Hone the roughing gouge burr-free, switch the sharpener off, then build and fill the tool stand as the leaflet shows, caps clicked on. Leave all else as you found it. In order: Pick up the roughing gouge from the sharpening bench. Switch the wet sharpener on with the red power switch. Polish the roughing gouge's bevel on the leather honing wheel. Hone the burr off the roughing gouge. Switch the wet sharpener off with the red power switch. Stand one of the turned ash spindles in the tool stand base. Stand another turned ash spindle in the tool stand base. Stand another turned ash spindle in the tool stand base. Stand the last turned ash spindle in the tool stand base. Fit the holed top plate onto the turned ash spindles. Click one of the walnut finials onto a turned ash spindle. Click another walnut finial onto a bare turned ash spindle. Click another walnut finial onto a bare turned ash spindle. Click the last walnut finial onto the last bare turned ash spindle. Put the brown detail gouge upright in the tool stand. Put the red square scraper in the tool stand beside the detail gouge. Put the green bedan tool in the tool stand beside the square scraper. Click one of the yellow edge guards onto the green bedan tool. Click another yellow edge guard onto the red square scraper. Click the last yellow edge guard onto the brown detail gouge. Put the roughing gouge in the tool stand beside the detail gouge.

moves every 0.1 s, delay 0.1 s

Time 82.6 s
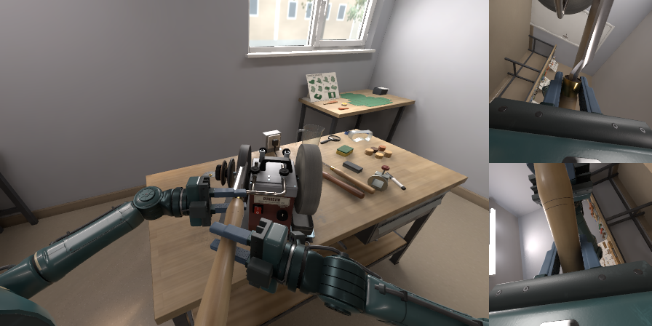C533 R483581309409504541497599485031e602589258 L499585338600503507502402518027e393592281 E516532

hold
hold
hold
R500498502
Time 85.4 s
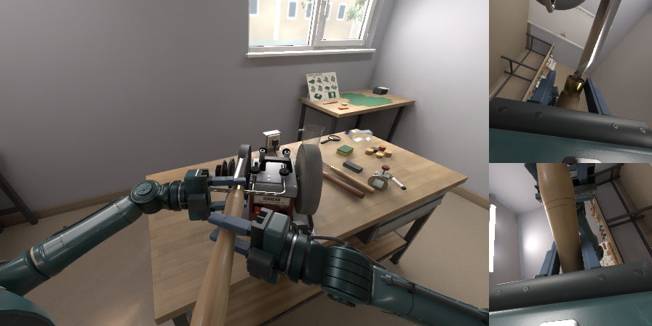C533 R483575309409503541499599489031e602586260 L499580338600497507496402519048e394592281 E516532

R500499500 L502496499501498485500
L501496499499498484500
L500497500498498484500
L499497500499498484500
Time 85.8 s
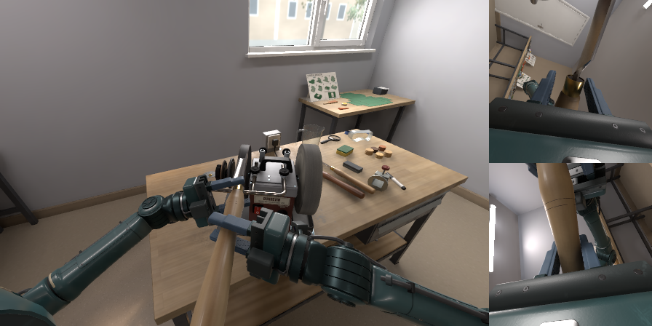C533 R483576309409503541499599489031e602586260 L499578338596474510472406519048e403605273 E516532

L499497501499498485500e532527482
L499496500498498485500e537526481
L499496500498498485500e538522482
L499497500499498486500
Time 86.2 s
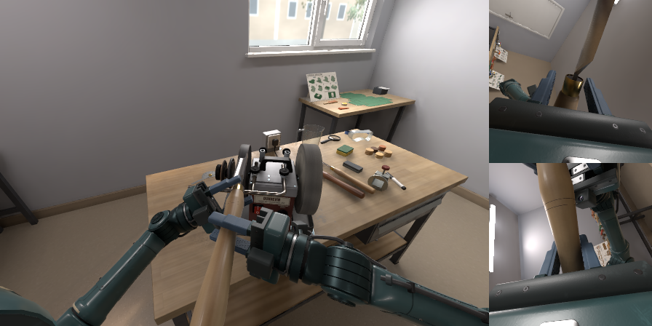C533 R483575309409503541498599489031e602586260 L499577338587452513451415520048e418616265 E516532

L499499500500499491500
hold
hold
L500499500500500500460
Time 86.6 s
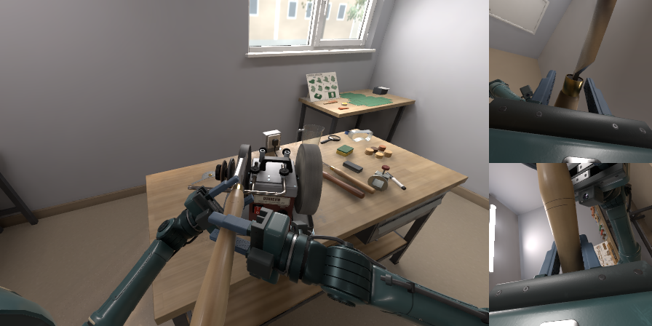C533 R483575309409503541498599489031e602586260 L498576338583445514444420519048e423618263 E516532

L500499500500500500460
L500500500500500500460
L500500499500500500465
hold
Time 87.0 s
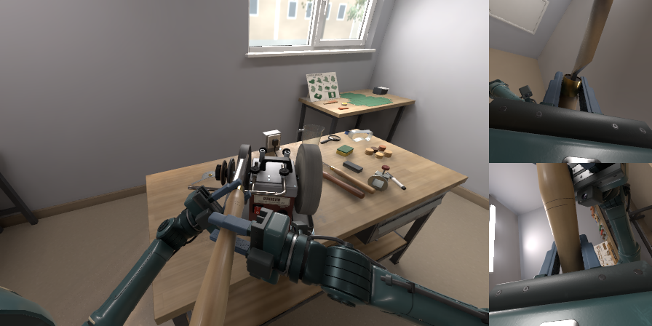C533 R483576309409504541498599488031e602586260 L498576338583445514444420519027e423618263 E516532

hold
L500500500
hold
hold
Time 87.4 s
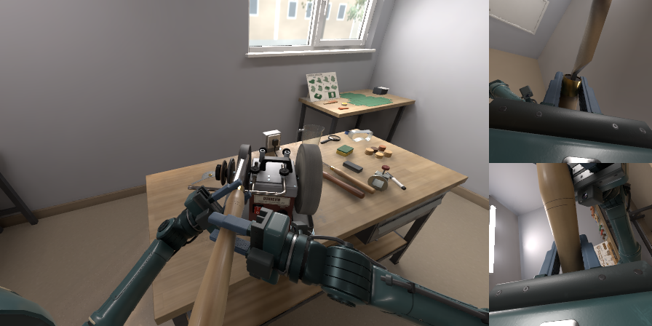C533 R483576309409504541498599488031e602586260 L498576338583445514444419518027e423618263 E516532

hold
hold
hold
hold
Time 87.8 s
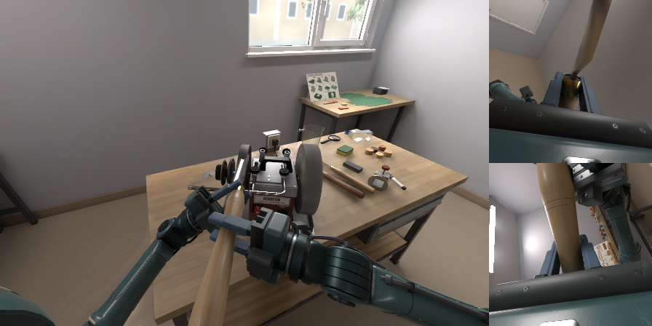C533 R483576309409504541498599488031e602586260 L498576338583445514444419518027e423618263 E516532

hold
hold
hold
hold
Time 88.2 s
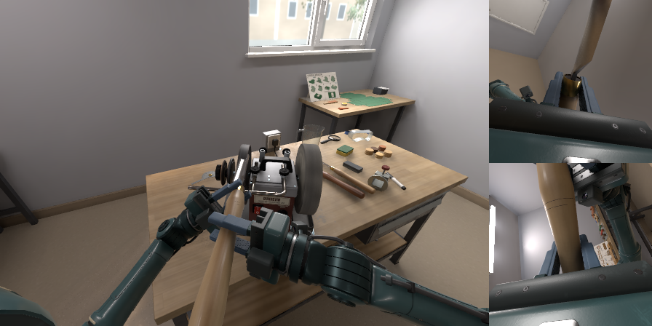C533 R483576309409504541498599488031e602586260 L498576338583445514444419518027e423618263 E516532

hold
hold
R500499500503500500515
R500500500502500500500
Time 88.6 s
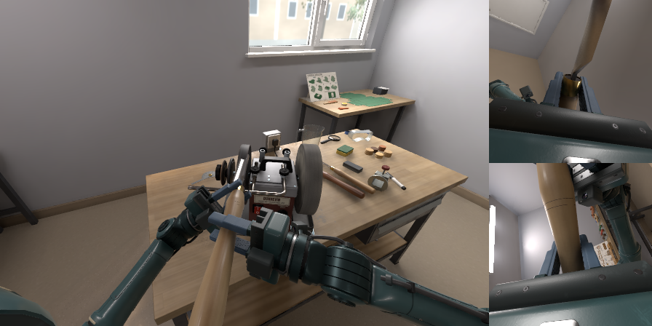C533 R483575309409503541498599489033e602586260 L498577338583446514444419519027e423618263 E516532

R501503500500500500500 L500499499499501501500
R500504499499500500500 L500499498500501507500
R498502498499500500500 L499501497501502513500
R497500497499500500500 L498502497502502516500
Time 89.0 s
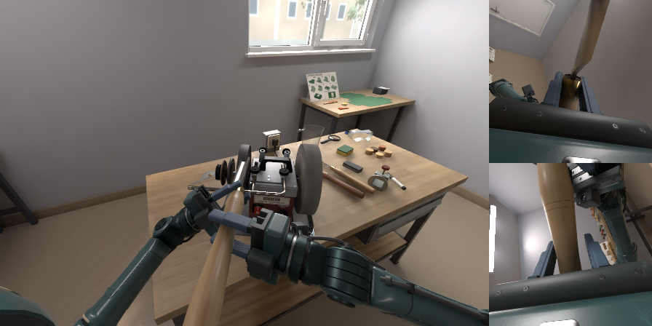C533 R483576309409503541498599488046e602587260 L498577338588455513453414520026e417615265 E516532

R497500496499500500500 L498502497502502517500
R497501496499500500500e499500501 L498503497501502517500
R497500497499500500500e499499502 L498503498501503517500
R497499497499500500500e498501501 L498502498501503516500
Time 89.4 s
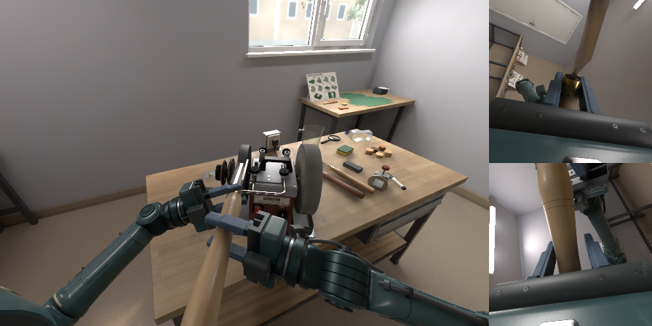C533 R482576308409504541498599487046e601588260 L497579337597480509478404520026e403606271 E516532

R497501497e498503500 L498503497502502516500
R498507498499500500500e498505498 L498509497502502513500
R498511498e498506496 L498512499501502509500
R499508499e499504497 L499509500500501505500
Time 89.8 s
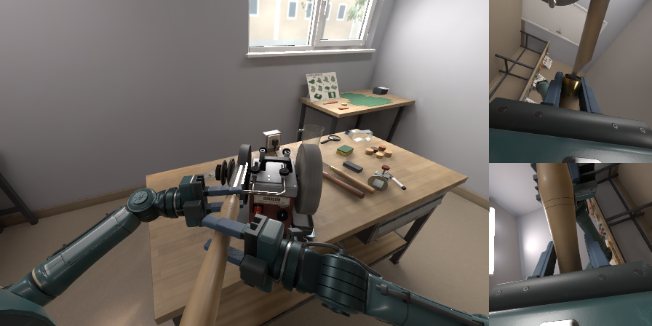C533 R481578307409504541498599485046e600590259 L496583336600499506498402518026e395597276 E516532

Re500501499
hold
R500500500500500500460
R500500500500500500460
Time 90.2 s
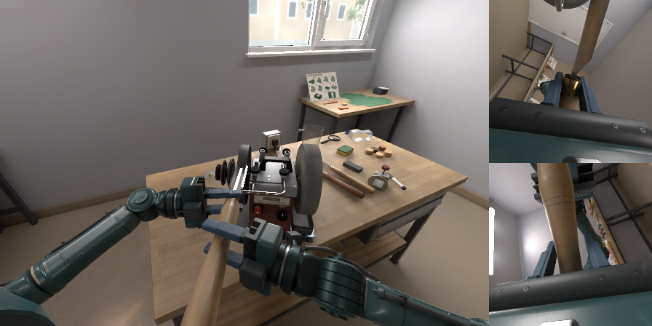C533 R481579307409504541498599485042e600590259 L496584336600501506500402518026e395597276 E516532

R500500500500499500460
hold
L500498499
L500498499498500500500
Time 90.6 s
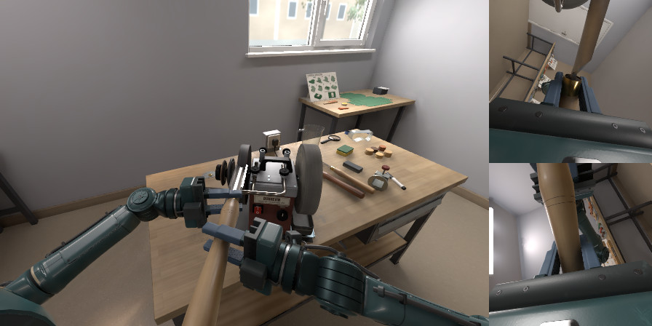C533 R481579307409505540498599484030e601589260 L496584336600501506500401517026e395597276 E516532

R500500500
hold
hold
hold
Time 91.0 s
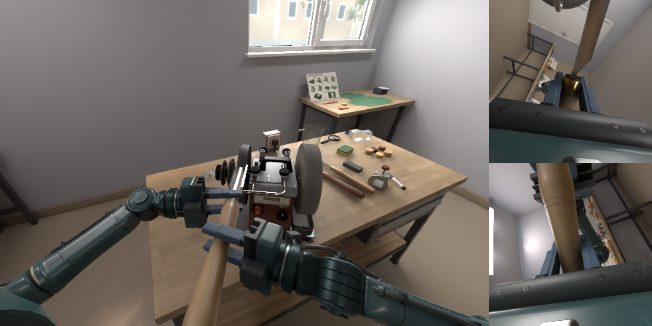C533 R481579307409505540498599484030e601589260 L496584336600501506500401517026e395597276 E516532

hold
hold
hold
hold
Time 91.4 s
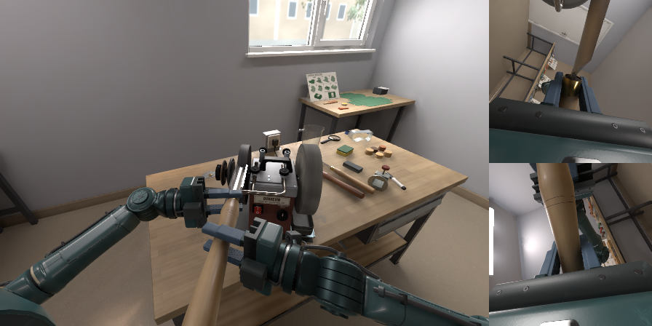C533 R481579307409505540498599484030e601589260 L496584336600501506500401517026e395597276 E516532

hold
hold
hold
hold
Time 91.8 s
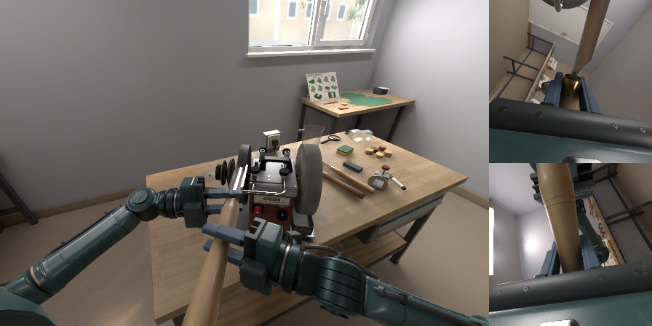C533 R481579307409505540498599484030e601589260 L496584336600501506500401517026e395597276 E516532

hold
hold
R500503502 L500502501
R500506504 L500504502
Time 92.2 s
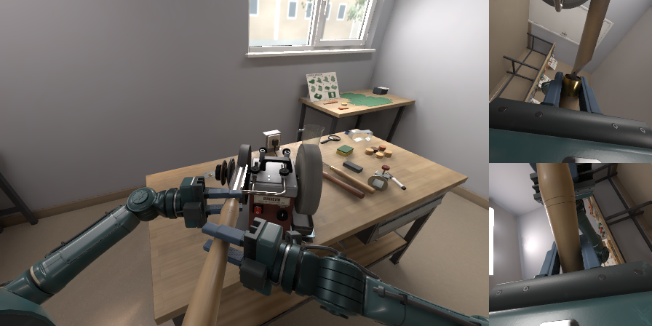C533 R481580307409505540498599484030e601589260 L496584336600501506500401517026e395597276 E516532

R501505505 L500503502
R501503504501501500500 L500501501
R501503503 L501501500
R501503503 L501501500
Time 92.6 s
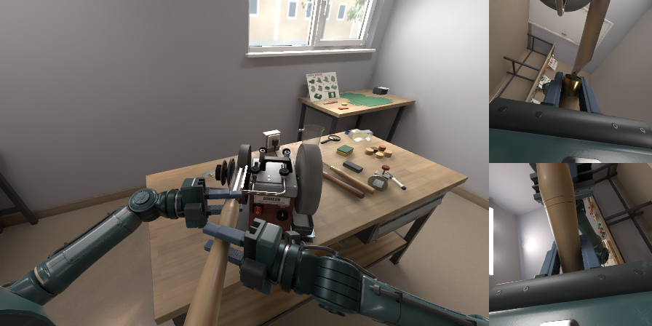C533 R481581308409504541498599485030e600589260 L496586337600501506500401516026e396598276 E516532

L500501500
R500502503 L500502500
hold
L500501499
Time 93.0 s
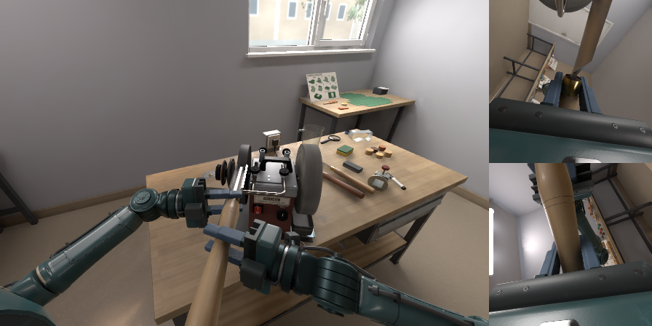C533 R481582308409505541498599485030e600589260 L496586338600501506500401516027e397598276 E516532

hold
hold
hold
hold
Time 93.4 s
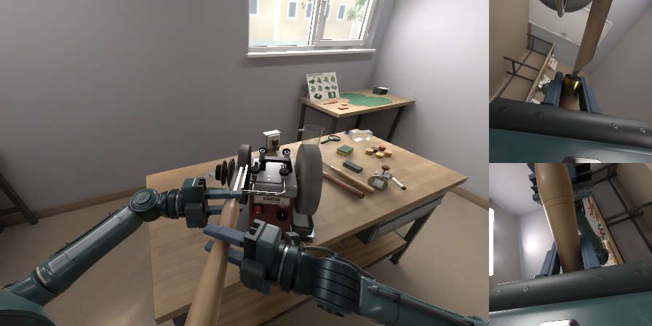C533 R481582308409505541498599485030e600589260 L496586338600501506500401517027e396598276 E516532

hold
hold
hold
hold
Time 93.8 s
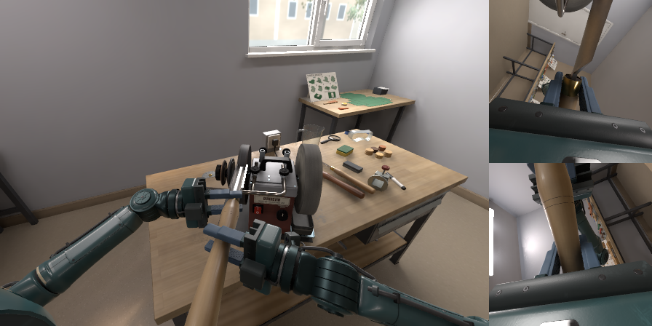C533 R481582308409505541498599485030e600589260 L496586338600501506500401517027e396598276 E516532

hold
hold
hold
hold
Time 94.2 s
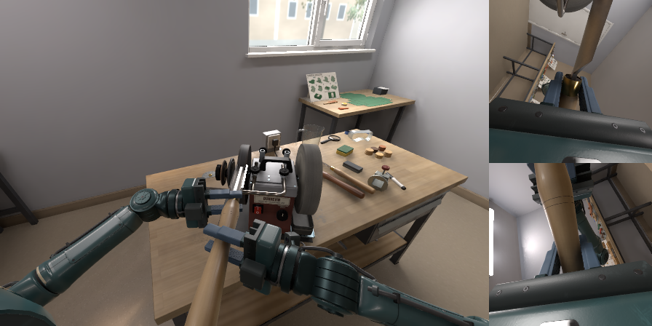C533 R481582308409505541498599485030e600589260 L496586338600501506500401517027e396598276 E516532

hold
L500501499
R501500502 L500502500
hold
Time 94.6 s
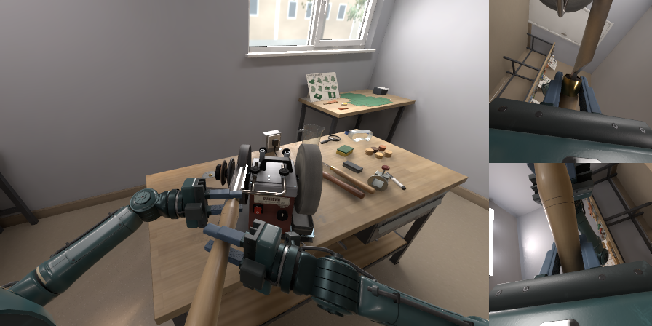C533 R481582308409505541498599485030e600589260 L496586338600501506500401517027e397598276 E516532

hold
hold
hold
hold
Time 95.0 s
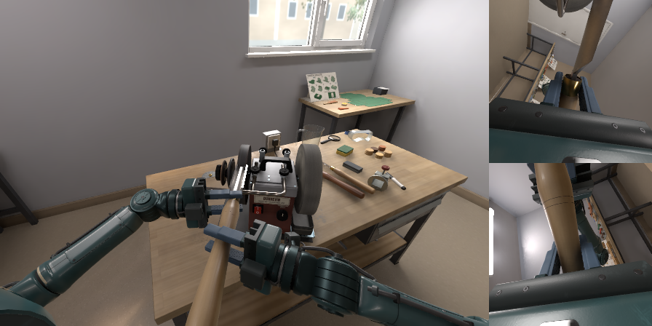C533 R481582308409504541498599485030e600589260 L496586338600501506500401517027e397598276 E516532

hold
hold
hold
hold
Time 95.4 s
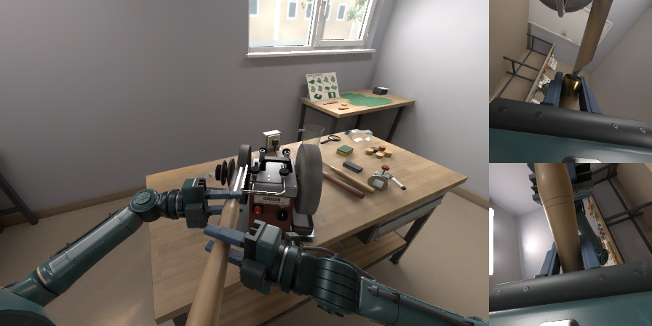C533 R481582308409504541498599485030e600589260 L496586338600501506500401517027e397598276 E516532

hold
hold
hold
R500499503
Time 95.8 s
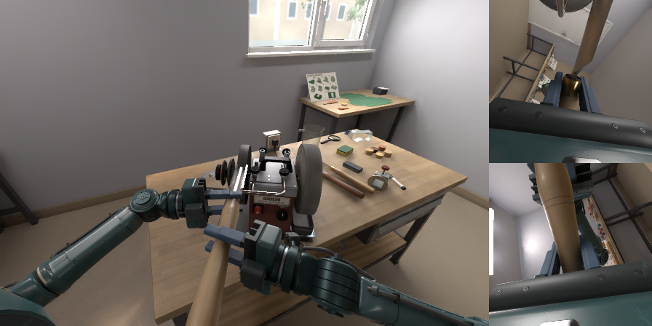C533 R481582308409504541498599485030e600590260 L496586338600501506500401517027e397598276 E516532

hold
hold
hold
R501499502
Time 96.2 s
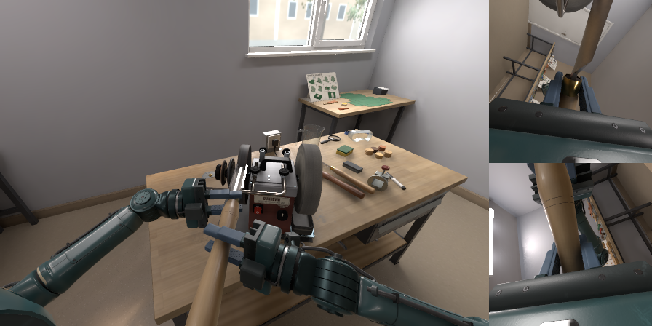C533 R481582309409504541498599485030e600590260 L496586338600501506500401517027e397598276 E516532

R500499501
R500499501
hold
hold
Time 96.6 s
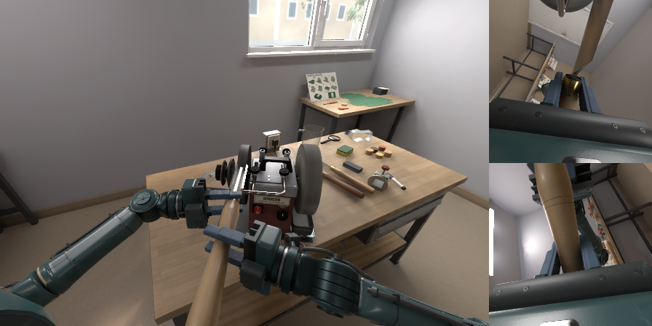C533 R481582308409505541498599485030e600590259 L496586338600501506500401517027e397598276 E516532

hold
hold
hold
hold
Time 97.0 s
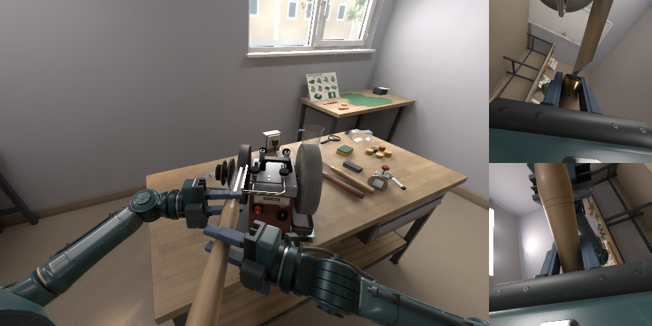C533 R481582308409505541498599485030e600590259 L496586338600501506500401517027e397598276 E516532

hold
hold
hold
hold
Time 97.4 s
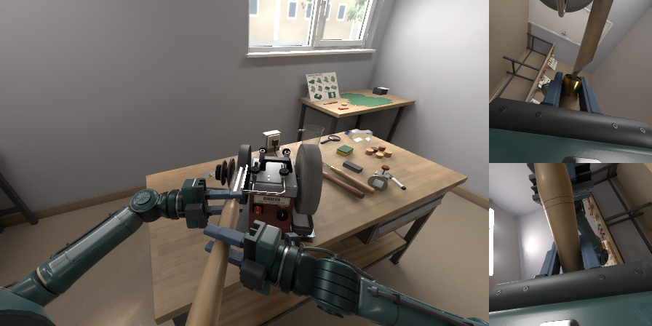C533 R481582308409504541498599485030e600590259 L496586338600501506500401517027e397598276 E516532

hold
hold
hold
hold
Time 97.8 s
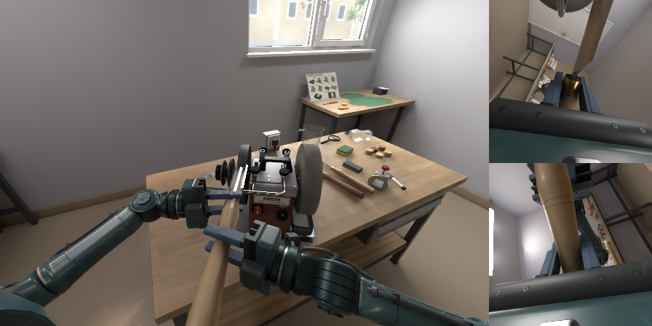C533 R481582308409504541498599485030e600590259 L496586338600501506500401517027e397598276 E516532

hold
hold
hold
hold
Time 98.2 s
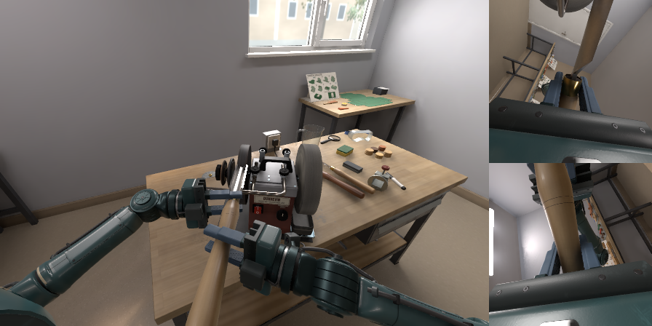C533 R481582308409504541498599485030e600590259 L496586338600501506500401517027e397598276 E516532

hold
hold
hold
hold
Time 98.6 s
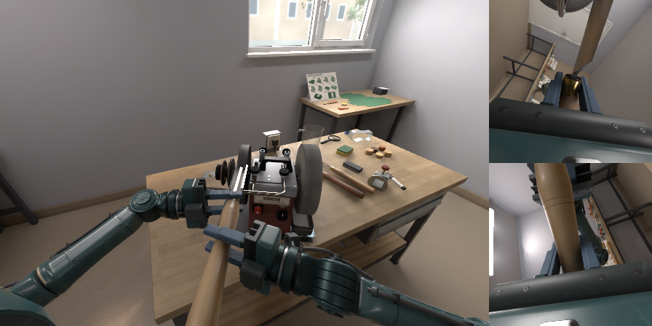C533 R481582308409504541498599485030e600590259 L496586338600501506500401517027e397598276 E516532

hold
hold
hold
hold
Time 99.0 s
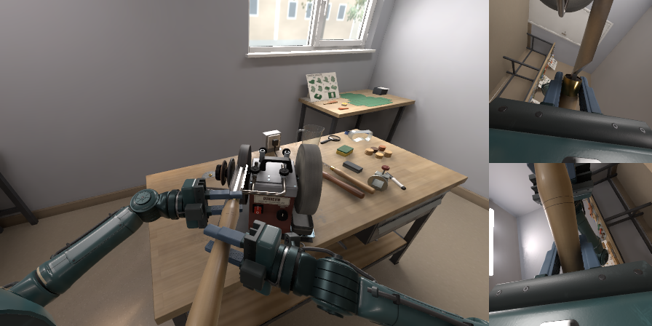C533 R481582308409504541498599485030e600590259 L496586338600501506500401517027e397598276 E516532

hold
hold
hold
hold
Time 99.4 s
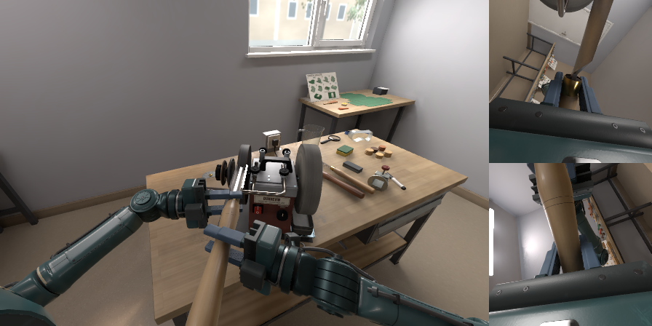C533 R481582308409504541498599485030e600590259 L496586338600501506500401517027e397598276 E516532

hold
hold
hold
hold
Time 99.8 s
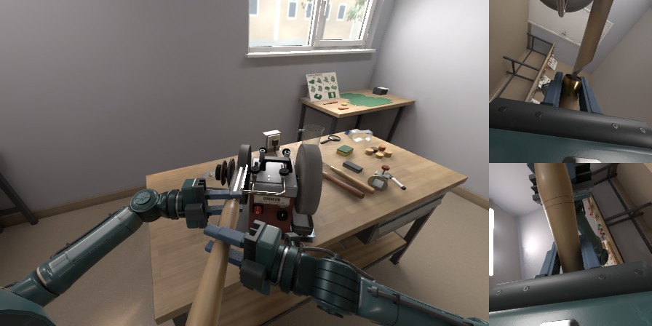C533 R481582308409504541498599485030e600590259 L496586338600501506500401517027e397598276 E516532

hold
hold
hold
hold
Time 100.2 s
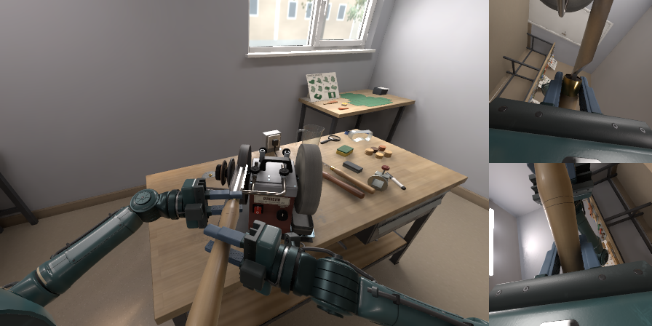C533 R481582308409504541498599485030e600590259 L496586338600501506500401517027e397598276 E516532

hold
hold
hold
hold
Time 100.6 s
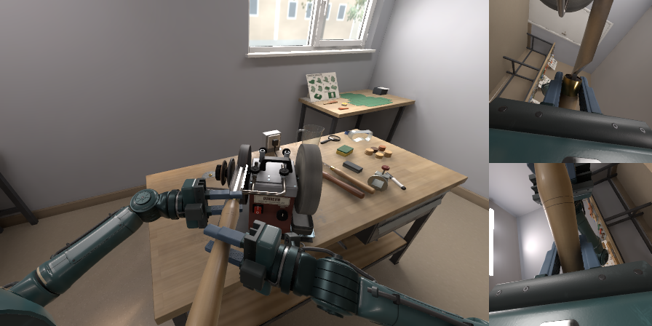C533 R481582308409504541498599485030e600590259 L496586338600501506500401517027e397598276 E516532

hold
hold
hold
hold
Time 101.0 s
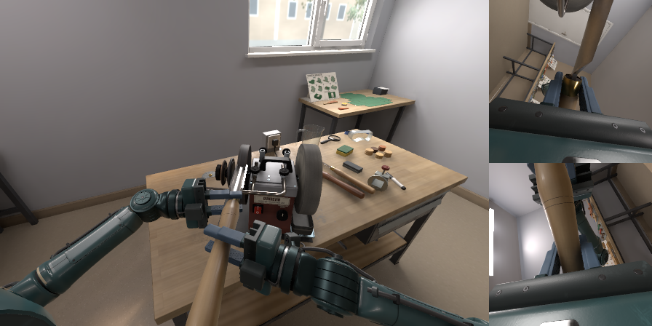C533 R481582308409504541498599485030e600590259 L496586338600501506500401517027e397598276 E516532

hold
hold
hold
hold
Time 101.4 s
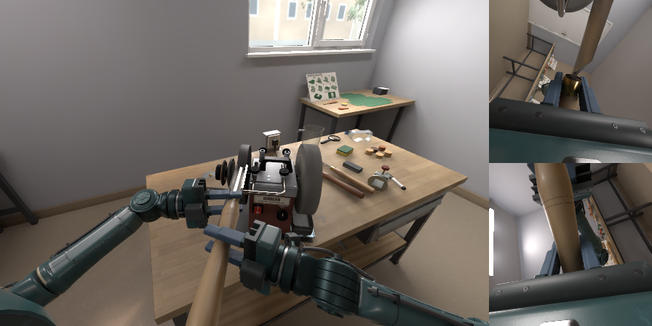C533 R481582308409505541498599485030e600590259 L496586338600501506500401517027e397598276 E516532

hold
hold
hold
hold
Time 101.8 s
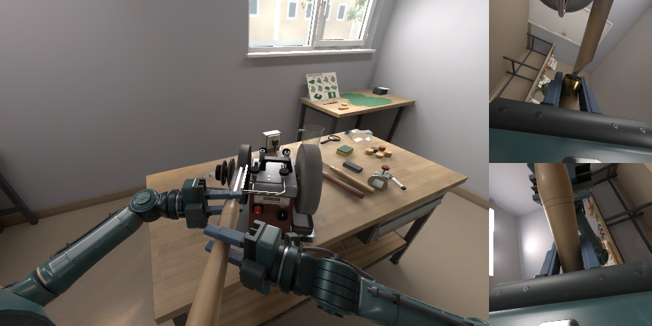C533 R481582308409505541498599485030e600590259 L496586338600501506500401517027e397598276 E516532

R500499503
R501499504
hold
hold
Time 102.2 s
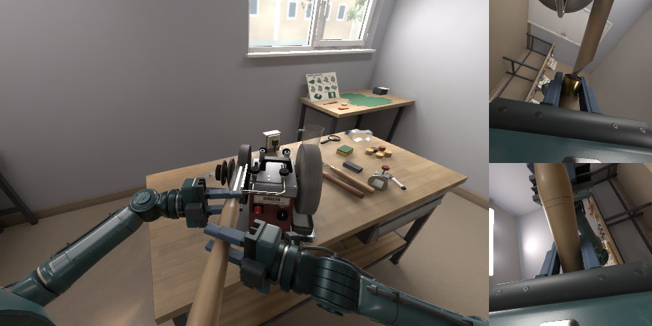C533 R481582309409504541498599485030e600589260 L496586338600500506499401517027e397598276 E516532

R500499502
hold
hold
hold
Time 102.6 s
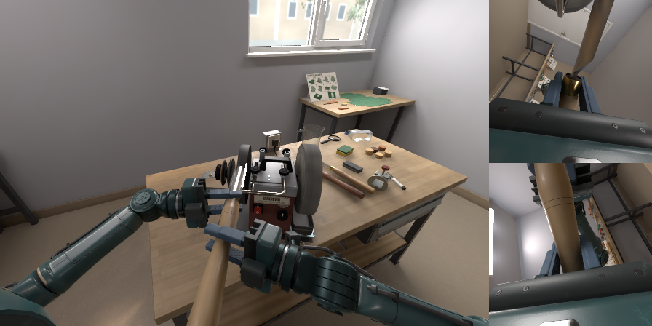C533 R481582309409504541498599485030e600589260 L496586338600500506499401517027e397598276 E516532

hold
hold
hold
hold
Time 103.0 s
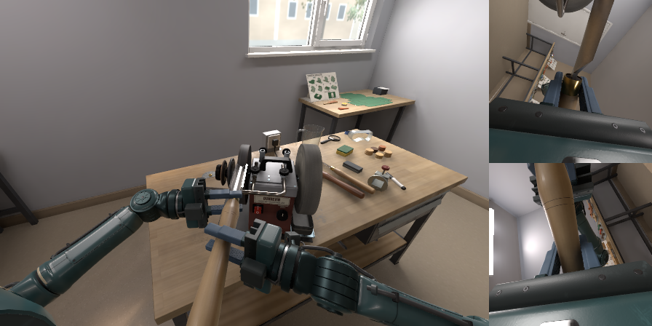C533 R481582309409504541498599485030e600590260 L496586338600501506500401517027e397598276 E516532

hold
hold
hold
hold
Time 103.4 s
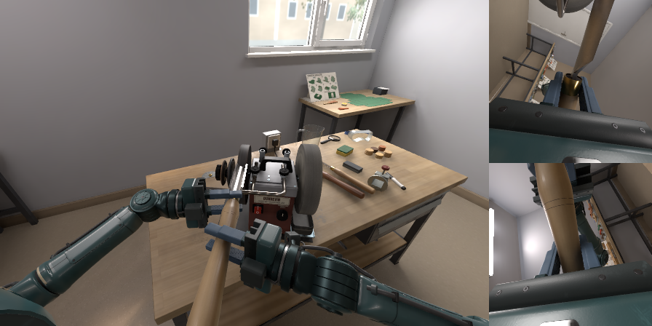C533 R481582309409505541498599485030e600589260 L496586338600500506499401517027e397599276 E516532

hold
hold
hold
hold
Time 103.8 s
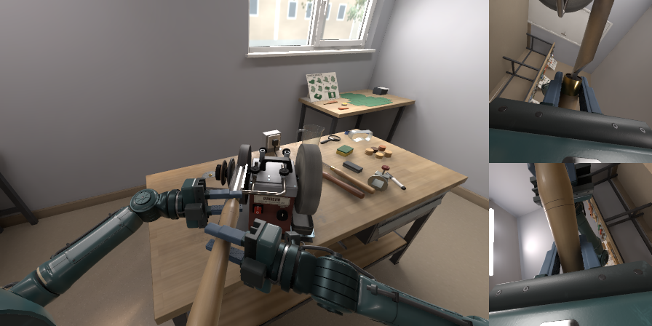C533 R481582309409504541498599485030e600589260 L496586338600500506499401517027e397598276 E516532

hold
hold
hold
hold
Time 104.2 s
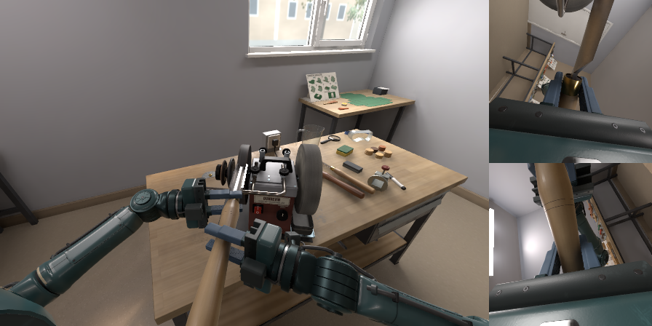C533 R481582309409504541498599485030e600590260 L496586338600501506500401517027e397598276 E516532

hold
hold
hold
hold
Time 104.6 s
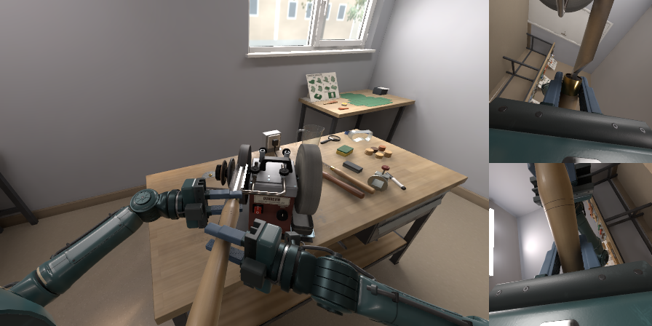C533 R481582309409504541498599485030e600590260 L496586338600501506500401517027e397598276 E516532

hold
hold
hold
hold
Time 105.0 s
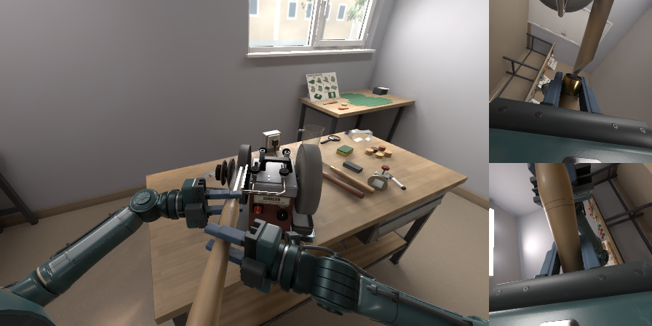C533 R481582309409504541498599485030e600590260 L496586338600501506500401517027e397598276 E516532

hold
hold
hold
hold
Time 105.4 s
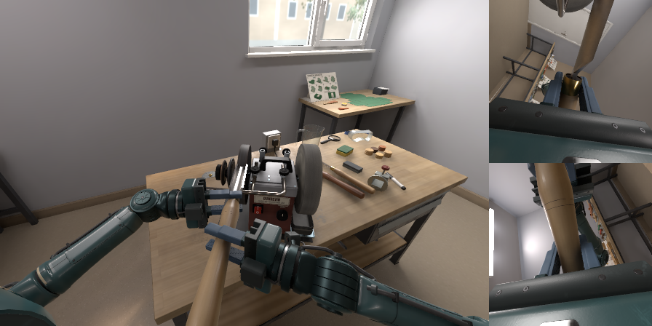C533 R481582309409504541498599485030e600590260 L496586338600501506500401517027e397598276 E516532

R500498501 L500500500
R500494501 L500496500
R500489501 L500491500
R500485500504500499500 L500487500
